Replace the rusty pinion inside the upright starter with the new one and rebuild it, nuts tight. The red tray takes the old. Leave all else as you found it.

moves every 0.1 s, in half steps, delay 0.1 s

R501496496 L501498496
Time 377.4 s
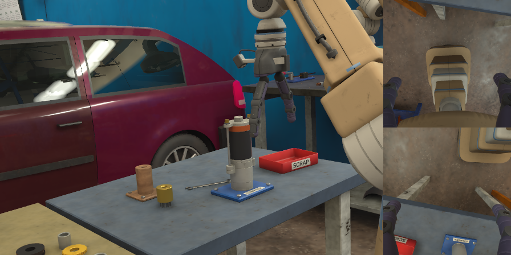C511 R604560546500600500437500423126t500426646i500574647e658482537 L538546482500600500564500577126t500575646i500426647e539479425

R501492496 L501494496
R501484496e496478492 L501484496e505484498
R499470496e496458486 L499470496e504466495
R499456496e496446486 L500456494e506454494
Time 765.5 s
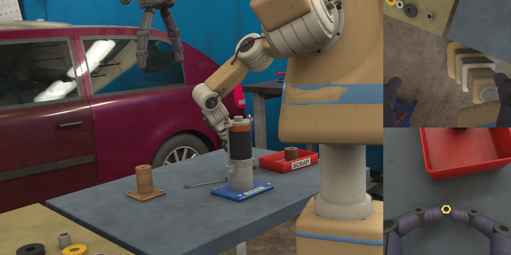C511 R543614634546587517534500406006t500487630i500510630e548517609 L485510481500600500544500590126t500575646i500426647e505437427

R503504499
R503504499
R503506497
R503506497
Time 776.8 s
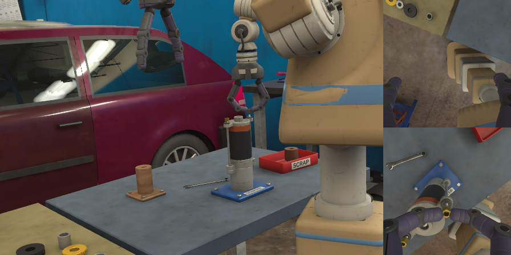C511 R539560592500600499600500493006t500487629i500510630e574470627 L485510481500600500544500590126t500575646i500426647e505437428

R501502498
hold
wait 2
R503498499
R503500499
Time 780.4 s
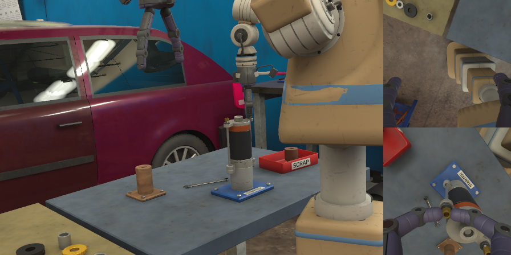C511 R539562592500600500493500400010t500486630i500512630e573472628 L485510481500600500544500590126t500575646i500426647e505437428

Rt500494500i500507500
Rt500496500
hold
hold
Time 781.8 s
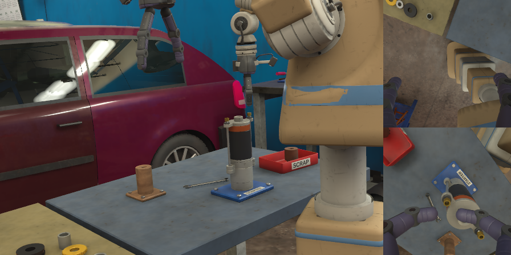C511 R539554592500600500493500400022t500480630i500519630e576465626 L485510481500600500544500590126t500575646i500426647e505437428

hold
Rt500498503i500502503
Rt500488511i500513512
Rt500470517i500533518
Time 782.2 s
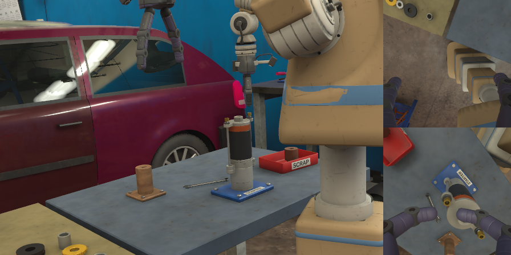C511 R539554592500600500493500400030t500476634i500523635e576465625 L485510481500600500544500590126t500575646i500426647e505437428

Rt500456513i500542513
Rt500464506i500537505
Rt500475499i500525499
Ri500513498
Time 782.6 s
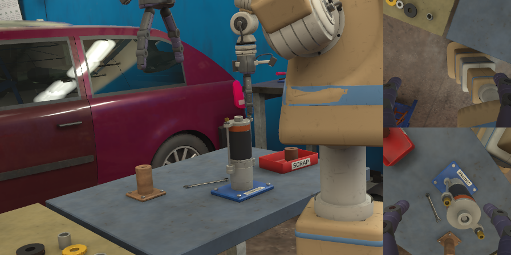C511 R539554592500600500493500400121t500431648i500568648e576465625 L485510481500600500544500590126t500575646i500426647e505437428

hold
hold
R504492499t500512500i500489500
R504488499500494500500
R504490499500456500500t500511499i500489499
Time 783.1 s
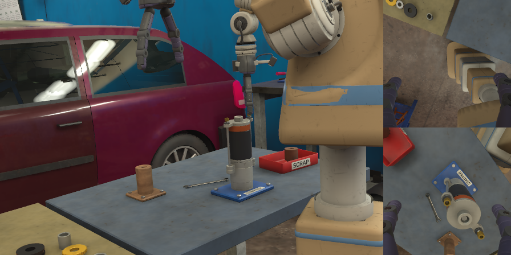C511 R539553592500600500493500400117t500433647i500567647e577464626 L485510481500600500544500590126t500575646i500426647e505437428

R503494499500416500500t500507499i500490499
R501496498500396500500t500505500i500489500e499496497
R501498498500392500500t500505500i500488500
R503498499500394500500t500506500i500488500
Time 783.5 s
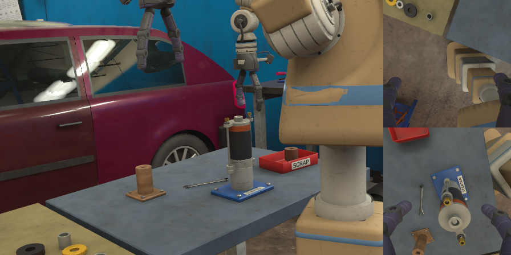C511 R539553592500600500560500420092t500443646i500552647e577463625 L485510481500600500544500590126t500575646i500426647e505437428

R503498499500392500500t500507500i500488500e499494497
R503498499500394500500t500508500i500488500
R503498499500394500500t500508500i500488500
R501498498500392500500t500508500i500488500
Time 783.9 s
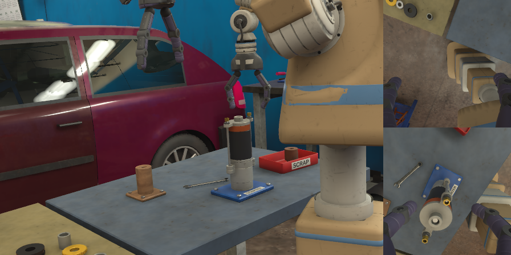C511 R539553592501600500597499478071t500452646i500539647e577463625 L485510481500600500544500590126t500575646i500426647e505437428

R501496498499394502500t500508500i500488500e499494496
R503496499499394502500t500508500i500488500
R503498499500394500500t500511500i500488500
R503498499502392501500t500512500i500490500
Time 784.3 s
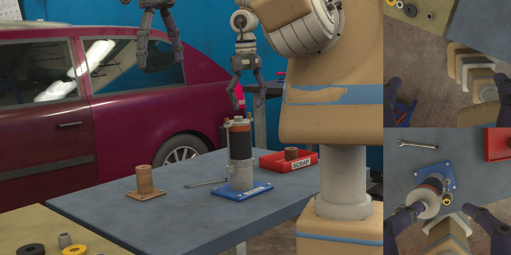C511 R539553592501600500579500562043t500463646i500523647e577462625 L485510481500600500544500590126t500575646i500426647e505437428

R501498498500392500500t500512500i500495500e499494496
R503496499500392500500t500513500i500496500
R503496499500402500500t500504499i500498499
R503496499499436502500t500503499i500492498
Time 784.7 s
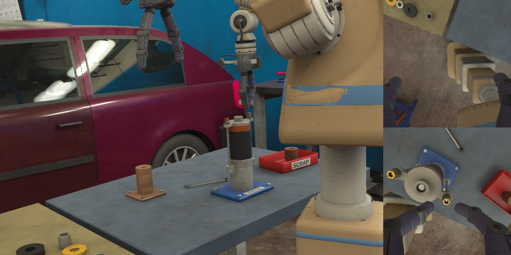C511 R539553592500600500512500599023t500478646i500517647e577461624 L485510481500600500544500590126t500575646i500426647e505437428

R503498499t500505500i500499500
R503498499500496500500t500504499i500497499
Rt500506499i500494498
Rt500501500i500501500
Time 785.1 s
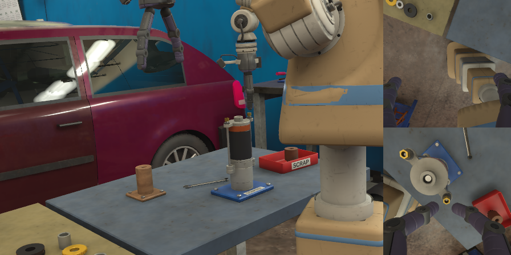C511 R539553593500600500502500600016t500481645i500514646e578461624 L485510481500600500544500590126t500575646i500426647e505437428

R501500498t500503499i500497499
R501510498t500500501i500505502
R503520499
R503524499
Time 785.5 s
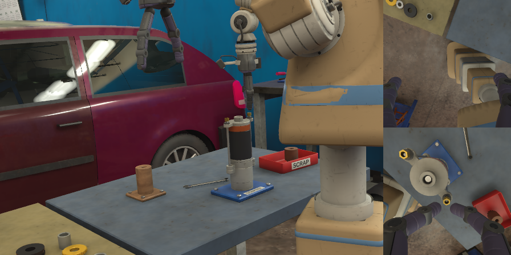C511 R539554592500600500502500600013t500484645i500513646e576463624 L485510481500600500544500590126t500575646i500426647e505437428

R503520499
R503510499i500501500
hold
hold
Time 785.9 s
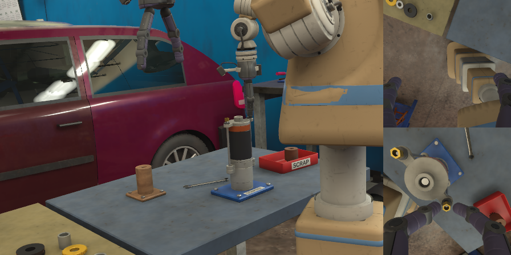C511 R539558593500600500502500600016t500483646i500516647e575465625 L485510481500600500544500590126t500575646i500426647e505437428

Rt500505500i500495500
hold
Rt500505500i500495500
Rt500500499i500495500
Ri500498500
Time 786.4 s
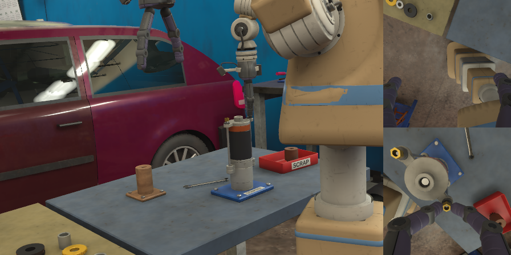C511 R539558593500600500502500600009t500486646i500511647e575465625 L485510481500600500544500590126t500575646i500426647e505437428

Rt500505499i500495498
Rt500509498i500491496
Rt500509497i500490495
R501498498500506500500t500509497
R501498498500544500500i500490496e495498496
R503498499500584500500
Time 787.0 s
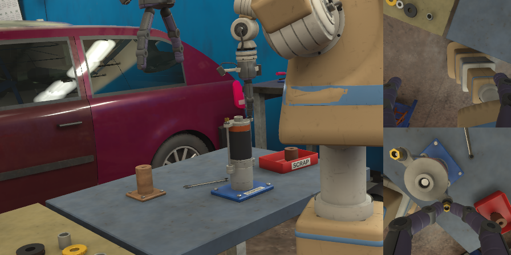C511 R539558592500600500524500597006t500488646i500511646e575464625 L485510481500600500544500590126t500575646i500426647e505437428

R503498499500602500500
R503498499500608500500
R503498499500608500500e498500499
R503498499500608500500
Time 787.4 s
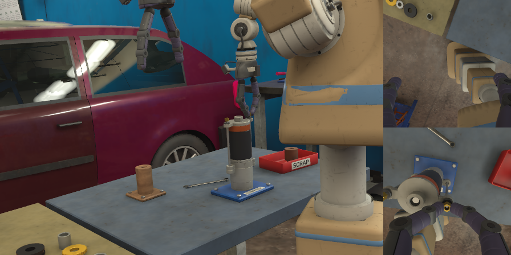C511 R539558592500600500586500551006t500488646i500511647e575465625 L485510481500600500544500590126t500575646i500426647e505437428

R503498499500606500500
R503498499500608500500
R503498499500606500500e498502499
R503498499501604498500
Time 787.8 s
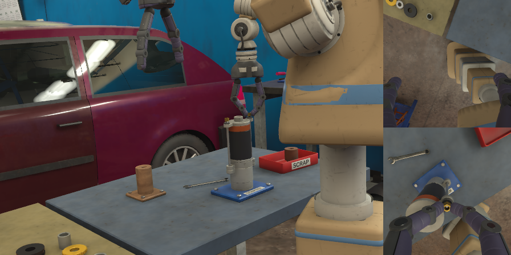C511 R539558592500600499597500475006t500488646i500511647e575466626 L485510481500600500544500590126t500575646i500426647e505437428

R504498499501606498500
R504498499500610500500
R503498499500606500500e498500499
R503498499500608500500
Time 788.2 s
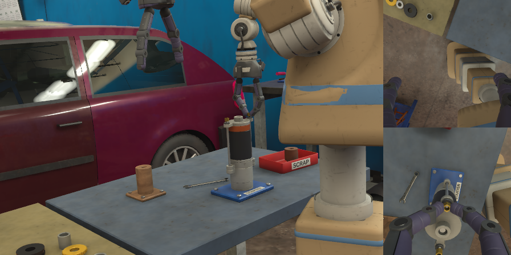C511 R539558592500600500549500413006t500488646i500511647e575467626 L485510481500600500544500590126t500575646i500426647e505437428

R503498499500608500500
R504498499500606500500
R503498499500608500500e498502499
R503498499500608500500
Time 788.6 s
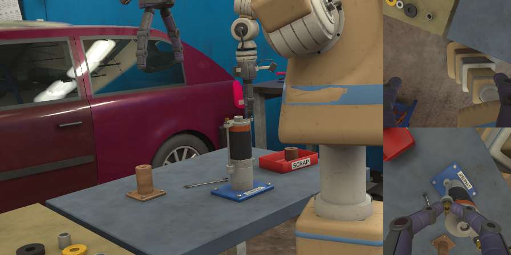C511 R539558592500600500482500402006t500488646i500511647e575467626 L485510481500600500544500590126t500575646i500426647e505437428

R503496499500608500500
R503496499500606500500
R503498499500608500500e496500499
R503498497500608500500
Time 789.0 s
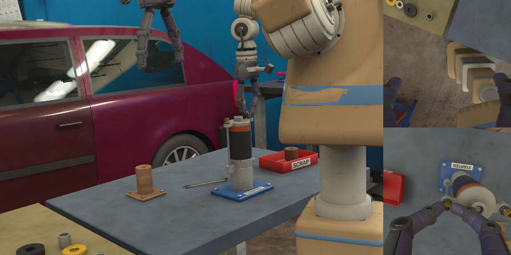C511 R539558592500600500417500444006t500489646i500511647e575468627 L485510482500600500544500590126t500575646i500426647e505437428

R503496497500608500500
R503498499499600502500
R503498499499562502500
hold
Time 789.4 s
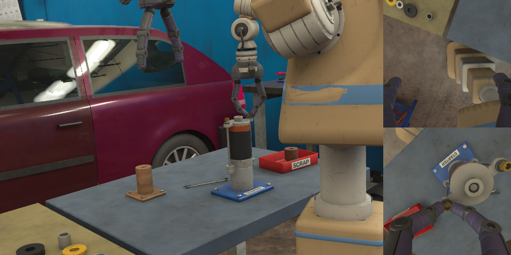C511 R539558592500600500400499508006t500489646i500511647e575469627 L485510482500600500544500590126t500575646i500426647e505437428

hold
R501496498500500500500
Rt500505498i500491497
Rt500502499i500497499
Rt500499500i500501500
Rt500497500i500503500
Rt500496500i500505500
hold
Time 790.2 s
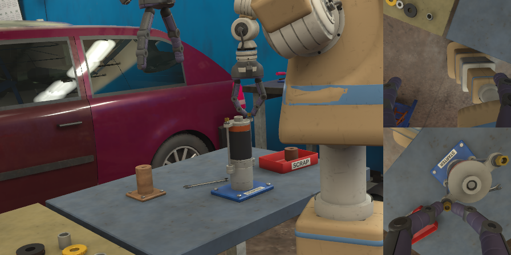C511 R539558592500600500400500509011t500486647i500514647e575469627 L485510481500600500544500590126t500575646i500426647e505437428

R503498499t500498500i500502500
hold
R503498499500492500500
R503498497500456500500e498492495
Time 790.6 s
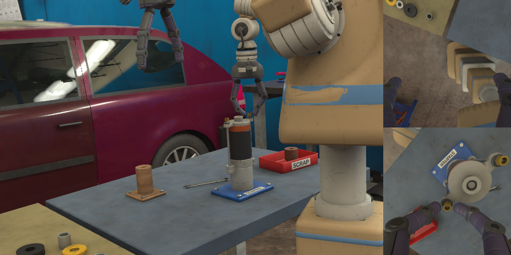C511 R539558592500600500400500507016t500484647i500516647e575469627 L485510481500600500544500590126t500575646i500426647e505437428

R501496496500416500500
R501496498500396500500
R503496499500394500500
R503496499500392500500e499496496
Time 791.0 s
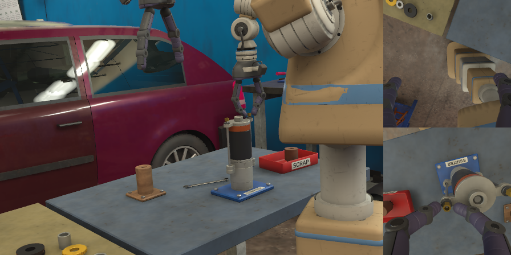C511 R539558592500600500420500441016t500484647i500516647e575468627 L485510481500600500544500590126t500575646i500426647e505437428

R503498499500392500500
R503498499500392500500
R503498499502392501500e497494497
R503498499502390501500
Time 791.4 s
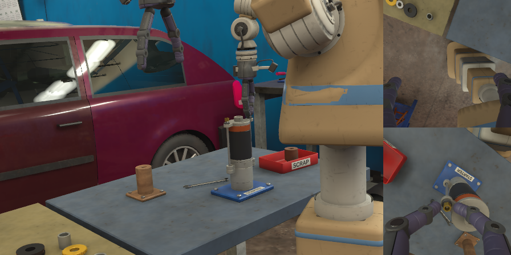C511 R539558592500600500486500401016t500484647i500516647e575467626 L485510481500600500544500590126t500575646i500426647e505437428

R503496499500390500500
R503498499500390500500
R503498499500390500500e498494495
R503498499500390500500
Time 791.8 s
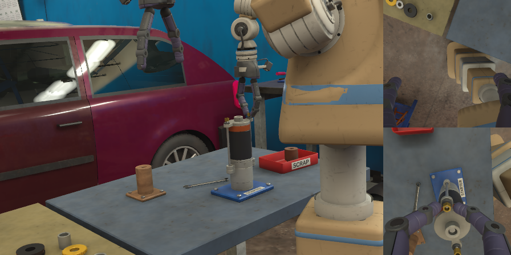C511 R539558592500600500570499429016t500484647i500516647e575466626 L485510482500600500544500590126t500575646i500426647e505437428

R501498496500392500500
R501498498500392500500
R503498499500394500500e499494496
R503498499499392502500
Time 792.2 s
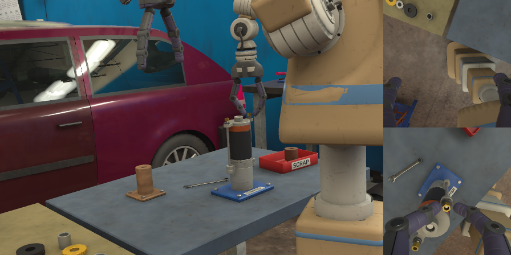C511 R539558592501600500600499501016t500484647i500516647e575466625 L485510481500600500544500590126t500575646i500426647e505437428

R503496499499390502500
R503496499500392500500
R500498500502392501500e495494496
R500498500499392502500
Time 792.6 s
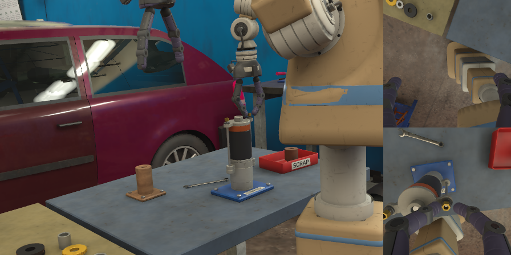C511 R539558593500600500569500572016t500484647i500516647e575465625 L485510481500600500544500590126t500575646i500426647e505437428

R501498498500390500500
R503498499500390500500e498496495
R503498499500394500500
R503500499500394500500
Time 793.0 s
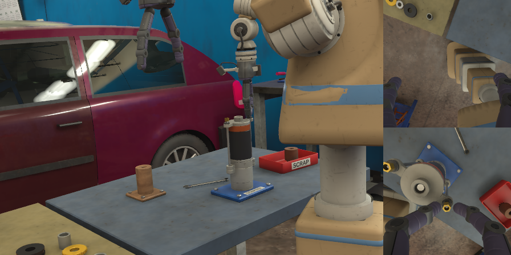C511 R539558592501600500495500600016t500484647i500516647e575464625 L485510481500600500544500590126t500575646i500426647e505437428

R501500498500400500500
R501498498500436500500
R503498499
hold
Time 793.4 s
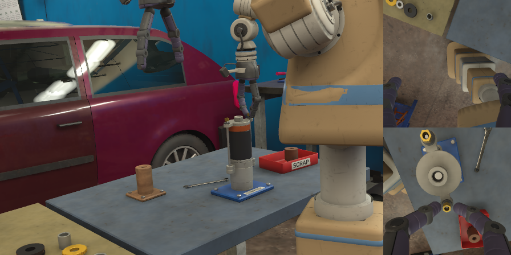C511 R539559592500600500458500591016t500484647i500516647e575464625 L485510481500600500544500590126t500575646i500426647e505437428

R503498499499500502500
hold
R503496499500500500500
hold
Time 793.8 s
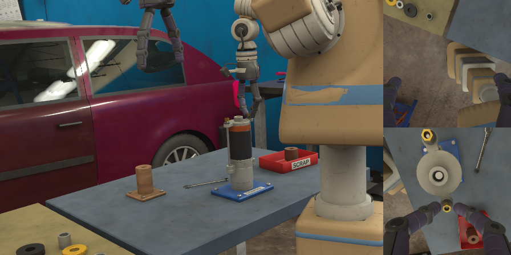C511 R539559592500600500458500591016t500484647i500516647e575464625 L485510481500600500544500590126t500575646i500426647e505437428

hold
Rt500506499i500493499
hold
Rt500506500
Rt500501500i500499500
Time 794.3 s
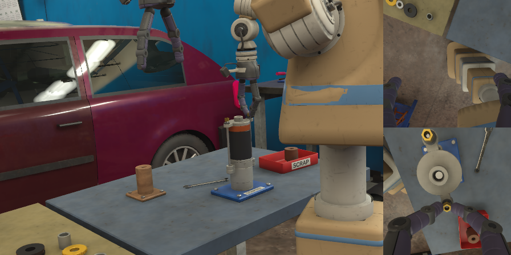C511 R539558592500600500458500591008t500487647i500512647e575464625 L485510481500600500544500590126t500575646i500426647e505437428

Rt500504498i500494498
Rt500507496i500489495
R503498499500508500500
R503498499500544500500t500508497i500489496e497496497
R503498499500584500500
R501496498500604500500
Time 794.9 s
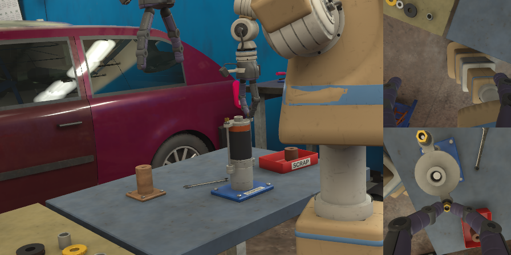C511 R539559592500600500479500598006t500488646i500511646e575464625 L485510481500600500544500590126t500575646i500426647e505437428

R501496498500608500500
R503498499500610500500e498502499
R503498499500610500500
R503498499500610500500
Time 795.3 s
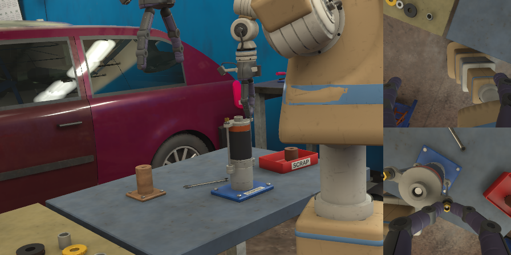C511 R539559592500600500564500577006t500488646i500511647e575465625 L485510481500600500544500590126t500575646i500426647e505437428

R503498499500608500500
R503496499500608500500e497502497
R503498499500606500500
R503498499500608500500
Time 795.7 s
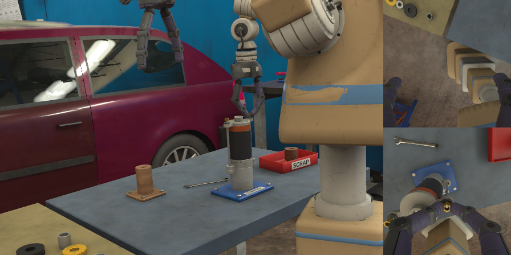C511 R539559592500600499600500507006t500488646i500511647e575466626 L485510481500600500544500590126t500575646i500426647e505437428

R503496499501608498500e496502499
R503498499501608498500
R503498499500608500500
R503496499500608500500e499502502
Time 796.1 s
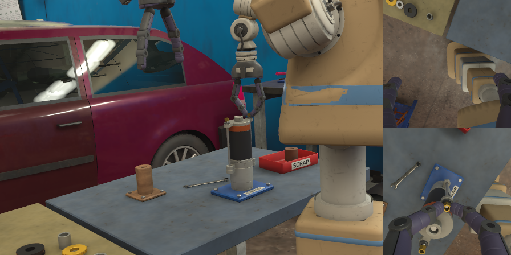C511 R539559592500600500574500433006t500488646i500511647e575467626 L485510481500600500544500590126t500575646i500426647e505437428

R503498499500608500500
R503498499500610500500
R503496499500610500500e498502499
R503496499500606500500
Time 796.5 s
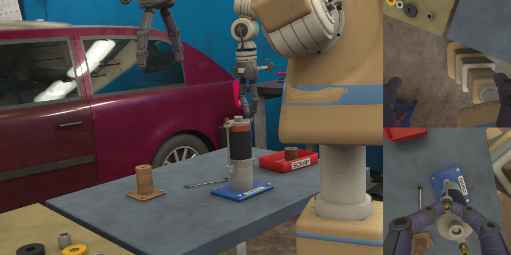C511 R539559592500600500513500401006t500488646i500511647e575467626 L485510481500600500544500590126t500575646i500426647e505437428

R503498497500608500500
R503498499500608500500e498502499
R503496499500610500500
R503496499500608500500
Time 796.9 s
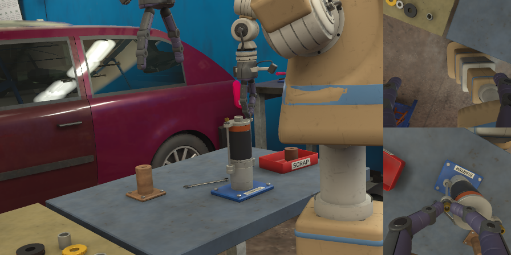C511 R539559592500600500438500422006t500488646i500511647e575468626 L485510482500600500544500590126t500575646i500426647e505437428

R503498499500608500500
R503498499500608500500e497502501
R503496499500604500500
R503496497500564500500
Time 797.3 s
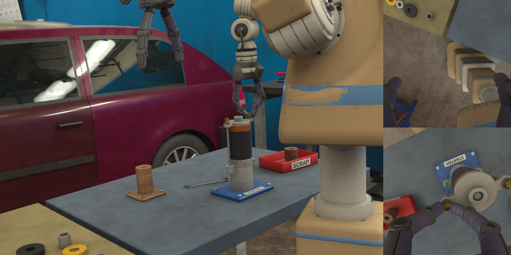C511 R539559592500600500401500490006t500488646i500511647e575468627 L485510482500600500544500590126t500575646i500426647e505437428

hold
hold
hold
Rt500503499i500494498
Rt500499500i500499500
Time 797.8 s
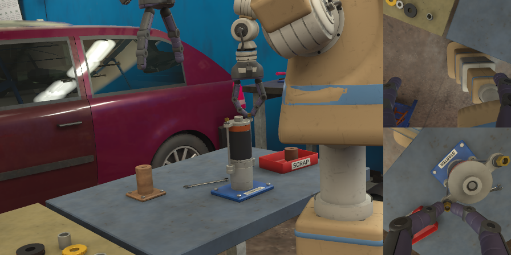C511 R539558592500600500400500509009t500487646i500513648e575469627 L485510481500600500544500590126t500575646i500426647e505437428

Rt500498500i500502500
Rt500496500i500504500
Rt500496500
Rt500498500
Rt500499500
Ri500501499
R501498498500476500500
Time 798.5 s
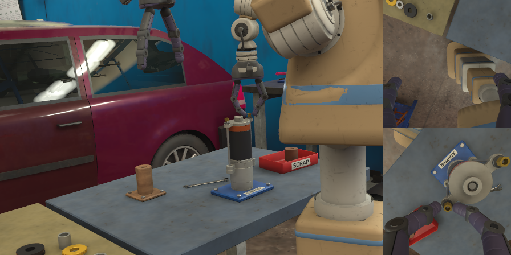C511 R539558592500600500400500509015t500484646i500516647e575469627 L485510481500600500544500590126t500575646i500426647e505437428

R501496498500434500500
R503496499500404500500e501494498
R503496499500394500500
R503496499500392500500
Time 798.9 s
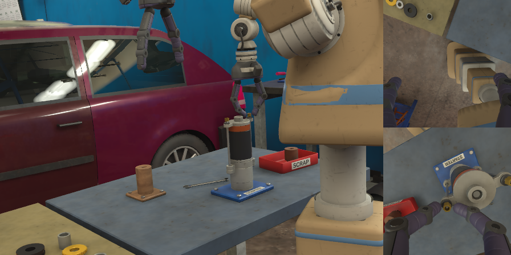C511 R539558592500600500409500459016t500484646i500516647e575468627 L485510481500600500544500590126t500575646i500426647e505437428

R501498498500390500500e499496497
R501498498500392500500
R503498499500392500500
R503498499500392500500
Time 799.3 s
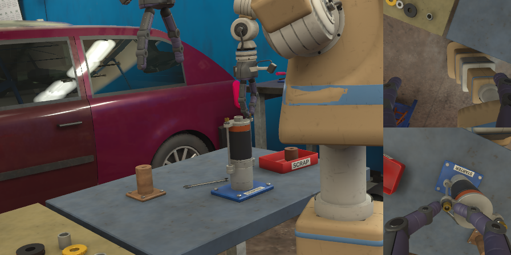C511 R539558592500600500468500405016t500484646i500516647e575468626 L485510481500600500544500590126t500575646i500426647e505437428

R503498499500394500500e499494497
R503496499500392500500
R503496497499392502500
R503498497499390502500e499496496
